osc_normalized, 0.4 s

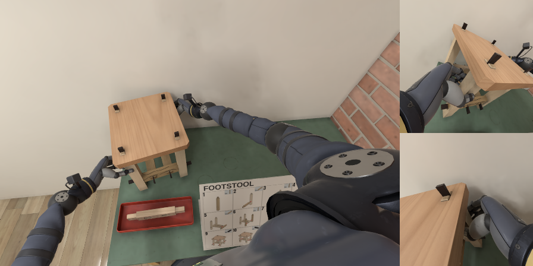R 704 -234 205, 33 75 -57, 92 -40 0, 31, tips 15 24 124, 21 68 126, 3 71 125, -13 68 121, -28 67 109. L 542 6 205, -18 -89 -43, -98 20 -1, 30, tips 15 -23 124, 21 -68 126, 4 -68 126, -13 -68 122, -28 -64 109. Base. Head -32 52. Camera 116 -41 834, 52 -32 -79, -53 -85 0

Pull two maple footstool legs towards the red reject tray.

[-0.002, -0.009, 0.018, 0.000, 0.000, 0.000, 0.66, 0.000, 0.000, 0.000, 0.000, 0.000, 0.000, 0.000, 0.000, 0.000, 0.000, 0.000, 0.000, 0.000, 0.000, 0.000, 0.000, 0.000, 0.000, 0.000, 0.000, 0.000, 0.68, 0.000, 0.000, 0.000, 0.000, 0.000, 0.000, 0.000, 0.000, 0.000, 0.000, 0.000, 0.000, 0.000, 0.000, 0.000, 0.000, 0.000, 0.000, 0.000, 0.000]
